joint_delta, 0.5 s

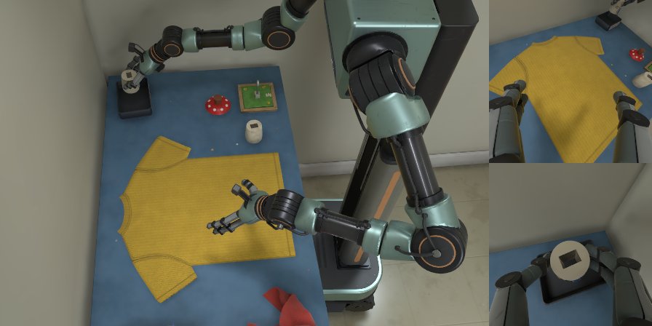R joints 22 4 62 1 -41 94, 693 -283 112, 69 -5 -72, -8 -100 0, 46, tips 0 -33 145, 12 28 146, -12 32 147. L joints -40 46 127 51 -37 77, 360 241 187, 54 -45 -71, -54 -83 12, 126, tips 0 75 145, 12 -74 147, -12 -74 147. Torso joints 857. Base. Camera 348 899 1321, -2 -57 -82, -100 1 1

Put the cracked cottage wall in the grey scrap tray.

R529498396507571489485t500511497i500490498m500492498 L501500499501499499500 B500500500
